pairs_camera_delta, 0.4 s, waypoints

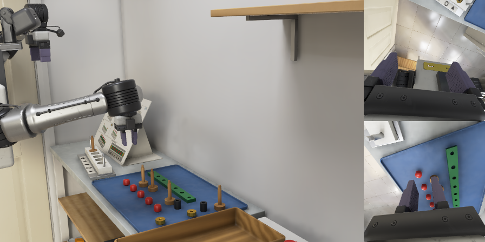R -199 76 1660, 3 97 23, 93 -11 34, 28. L -557 -248 1734, 3 97 22, 60 16 -78, 94. Base. Camera 596, -3 -97 -22

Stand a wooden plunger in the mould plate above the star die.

R: position x=+51 y=+53 z=-59 rotation rx=-0.2 ry=+0.0 rz=-0.1
